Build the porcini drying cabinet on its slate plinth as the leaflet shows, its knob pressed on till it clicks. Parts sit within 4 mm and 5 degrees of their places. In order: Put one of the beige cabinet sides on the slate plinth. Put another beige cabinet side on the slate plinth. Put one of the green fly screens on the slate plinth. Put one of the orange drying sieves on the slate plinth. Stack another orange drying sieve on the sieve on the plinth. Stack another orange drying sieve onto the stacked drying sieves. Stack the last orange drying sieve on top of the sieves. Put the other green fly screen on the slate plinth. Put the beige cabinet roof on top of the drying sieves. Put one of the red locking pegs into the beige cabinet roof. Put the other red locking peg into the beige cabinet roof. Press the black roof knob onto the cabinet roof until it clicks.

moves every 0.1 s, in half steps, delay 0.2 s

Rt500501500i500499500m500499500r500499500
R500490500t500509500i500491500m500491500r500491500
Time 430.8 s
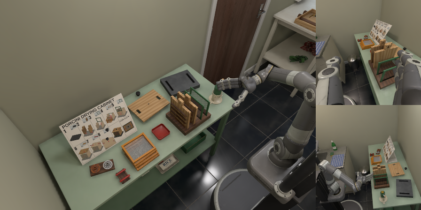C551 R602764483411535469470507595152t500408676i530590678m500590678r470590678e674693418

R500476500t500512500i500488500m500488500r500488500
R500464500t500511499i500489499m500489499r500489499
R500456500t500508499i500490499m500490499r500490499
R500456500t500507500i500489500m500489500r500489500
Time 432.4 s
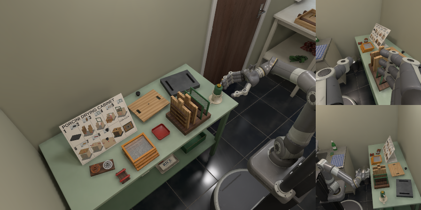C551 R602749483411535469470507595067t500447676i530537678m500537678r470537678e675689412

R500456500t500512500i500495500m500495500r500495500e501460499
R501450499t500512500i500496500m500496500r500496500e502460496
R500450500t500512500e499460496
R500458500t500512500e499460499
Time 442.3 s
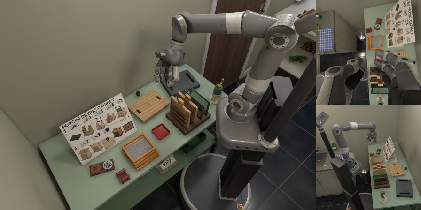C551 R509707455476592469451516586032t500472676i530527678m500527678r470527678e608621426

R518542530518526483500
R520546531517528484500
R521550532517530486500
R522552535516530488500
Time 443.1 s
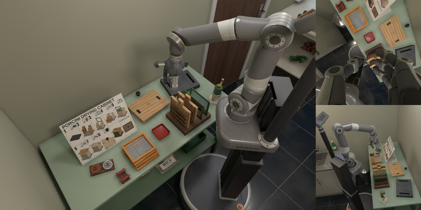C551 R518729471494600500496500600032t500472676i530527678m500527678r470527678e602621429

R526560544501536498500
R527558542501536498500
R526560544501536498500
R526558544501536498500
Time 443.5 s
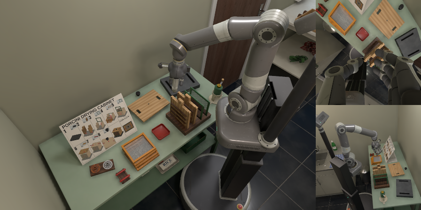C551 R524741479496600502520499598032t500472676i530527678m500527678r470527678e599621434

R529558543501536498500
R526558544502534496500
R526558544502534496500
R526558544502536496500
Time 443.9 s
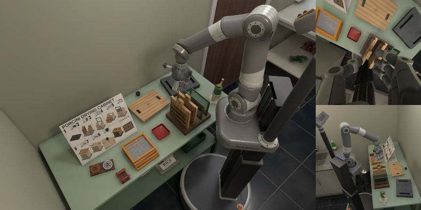C551 R530756490499600502550498587032t500472676i530527678m500527678r470527678e591622447

R527558542504534497500
R525554538504532497500e478516554
R520542531501526498500
R513528523501518498500
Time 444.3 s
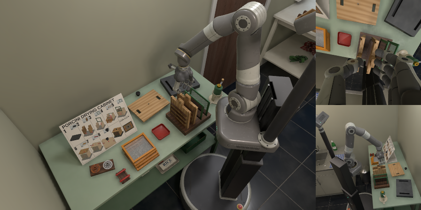C551 R536769500503600503571496571032t500472676i530527678m500527678r470527678e585626459

R506514510
R502504501
R501500498502500501500
hold
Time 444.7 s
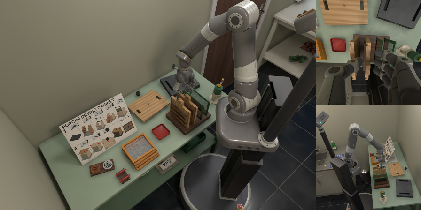C551 R539774504504600503578495562032t500472676i530527678m500527678r470527678e583627464

hold
R502516501
R504534502
R504542502
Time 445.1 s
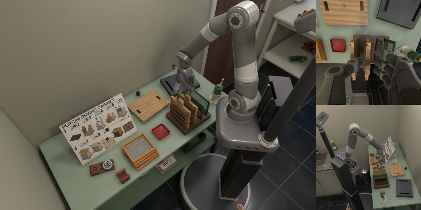C551 R539774504504600503578495562032t500472676i530527678m500527678r470527678e583627463

R504544502
R504542502
R502536501500500500500
R500530500
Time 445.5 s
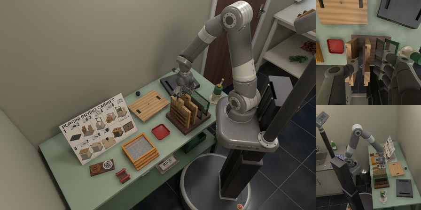C551 R540784505504600503578495562032t500472676i530527678m500527678r470527678e577632471

R500524500
R501514498
hold
hold
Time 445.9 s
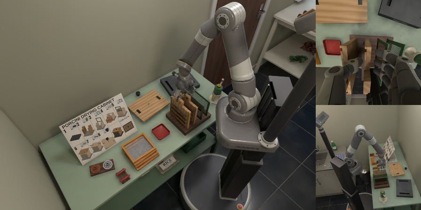C551 R540791505504600503578495562032t500472676i530527678m500527678r470527678e573634474

hold
Rt500504500i500496500m500496500r500496500
Rt500505500i500495500m500495500r500495500
Ri500495500m500495500r500495500
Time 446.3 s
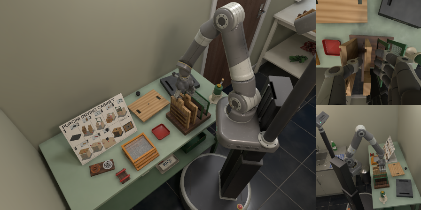C551 R540791505504600503578495562031t500472676i530526678m500526678r470526678e573634474

Rt500505500i500495500m500495500r500495500
Rt500505500i500495500m500495500r500495500
Rt500505500i500495500m500495500r500495500
Rt500505500i500495500m500495500r500495500
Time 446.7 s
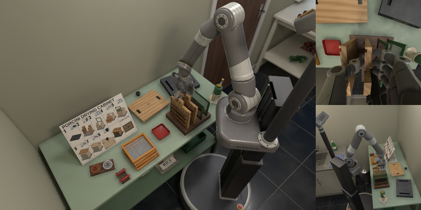C551 R540791505504600503578495562019t500478676i530520678m500520678r470520678e574634474

Rt500502500i500495500m500495500r500495500
Rt500499500i500499500m500499500r500498500
Rt500514494i500493497m500493497r500494497
Rt500528486i500487494m500487494r500487494
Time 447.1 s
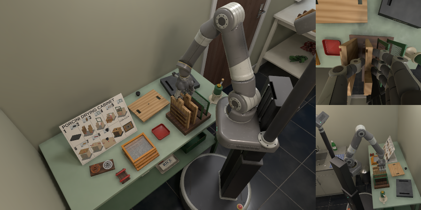C551 R540791505504600503578495562014t500479676i530517679m500517679r470516679e574634474

Rt500538479i500481492m500481492r500482492
R500496500t500536480m500482492r500482492
R500478500i500481492
R500460500t500534481m500481492
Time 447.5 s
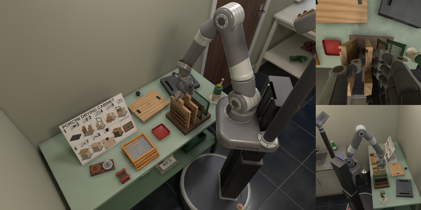C551 R540791505504600503578495562010t500482675i530516678m500516678r470515678e574634474

R500450500
R500450500
R498468499
hold
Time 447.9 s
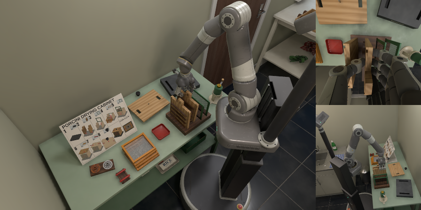C551 R540781505504600504578495562010t500482675i530516678m500515678r470515678e579630468

hold
hold
R490484515503502504500
R478470532507504508500
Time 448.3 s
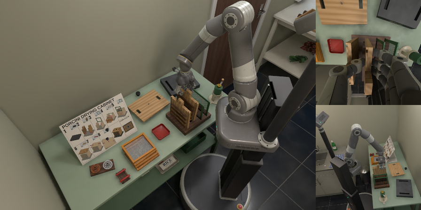C551 R540780505504600504578495562010t500482675i530516678m500515678r470515678e580629467

R467456548510504515500
R460450558513504518500e526492489
R456448565514504521500
R458454570515504519500
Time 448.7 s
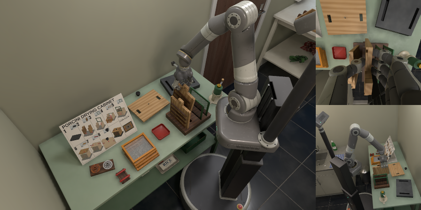C551 R532772515493599511581498559010t500482675i530516678m500515678r470515678e584627464

R462470579516504517500
R473486588516504513500
R504496590514506508500
R530498591513506505500
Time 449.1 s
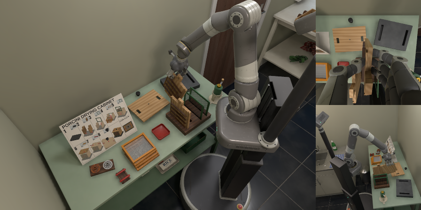C551 R524765532482596523582502557010t500482675i530516678m500515678r470515678e585628467

R546502588510506503500
R548504587507506499500
R548510587500506496500e510522553
R544514587495506493500e512530563
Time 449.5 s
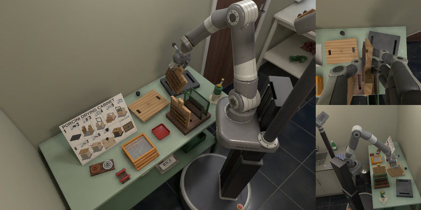C551 R532766553481593531585500553010t500482675i530516678m500515678r470515678e585631475

R546520588490506490500e506540569
R547522586486506488500e501548573
R545522585484506487500
R545524585484506487500
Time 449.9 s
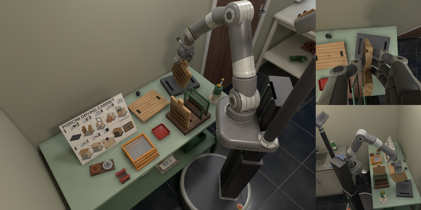C551 R542771572489597524587497549010t500482675i530516678m500515678r470515678e587640490

R545524585484506487500
R543524584484506487500
R541524584484506487500
R538522577485506490500
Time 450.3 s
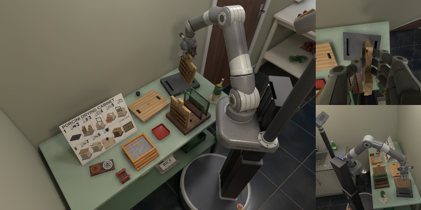C551 R552777591500599511589495546010t500482675i530516678m500515678r470515678e585655507

R528524554490504493500
R516524529496502495500
R504512509499500497500e500524516
hold
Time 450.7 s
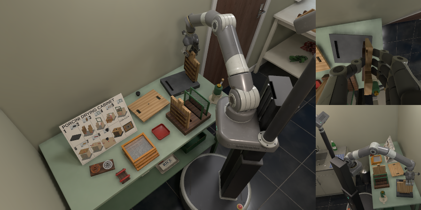C551 R558782603506600502590493544010t500482675i530516678m500515678r470515678e583669516

hold
hold
hold
hold
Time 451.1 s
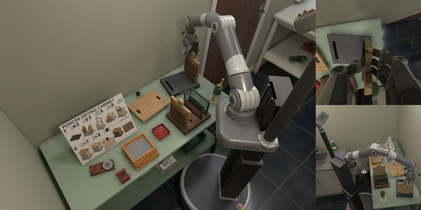C551 R559783604507600503590493544010t500482675i530516678m500515678r470515678e583671518

hold
R499496497498500499500
hold
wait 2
R503498499
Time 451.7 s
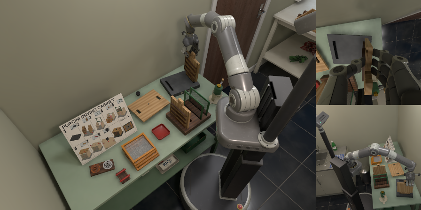C551 R558783604507600502589493544010t500482675i530516678m500515678r470515678e583671518

R503502499
R503508499
R503508499
R501508498
R501508498
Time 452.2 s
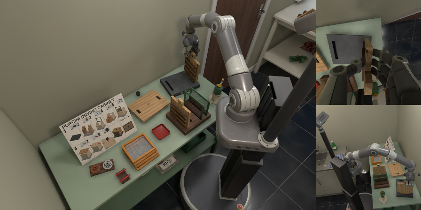C551 R559785604507600502589493544010t500482675i530516678m500515678r470515678e583672518

R499508497
R500508500
R500508500
R501508498
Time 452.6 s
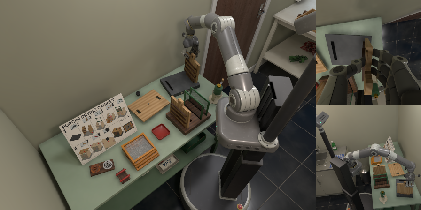C551 R559787604507600502589493544010t500482675i530516678m500515678r470515678e583673519

R501508498
R500508500
R500508500
R498508499
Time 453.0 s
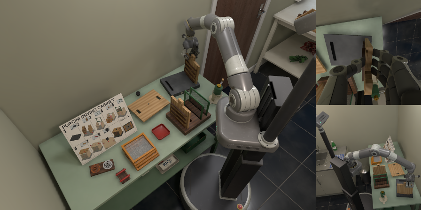C551 R559790604507600502589493544010t500482675i530516678m500515678r470515678e583675520

R499508497
R501504498
hold
hold
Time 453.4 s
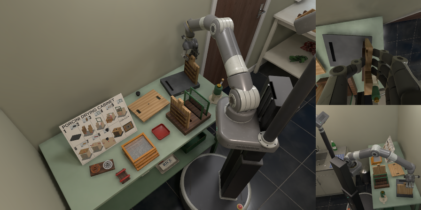C551 R559792604507600502589493544010t500482675i530516678m500515678r470515678e583676520

R500502500t500521490i500489495m500488495r500488495
Rt500504498i500498499m500498499r500498499
Rt500499500i500501500m500501500r500501500
Rt500498500i500502500m500502500r500502500
Rt500497500i500503500m500503500r500503500
Rt500496500i500505500m500505500r500505500
Rt500495500i500505500m500505500r500505500
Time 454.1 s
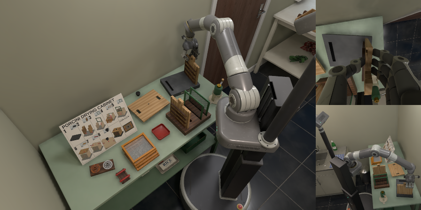C551 R559792604507600502589493544015t500479675i530518678m500518678r470518678e583676520

hold
Rt500498500
hold
R500490500t500498500i500503500m500503500r500503500
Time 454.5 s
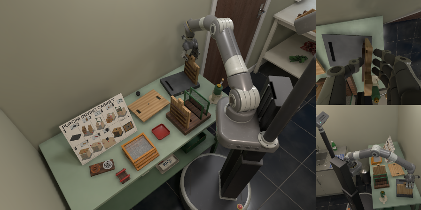C551 R559792604507600502589493544025t500475676i530523678m500523678r470523678e582676520

R498470499
R497446496
R497428494
R494426481t500498500i500501500m500501500r500501500
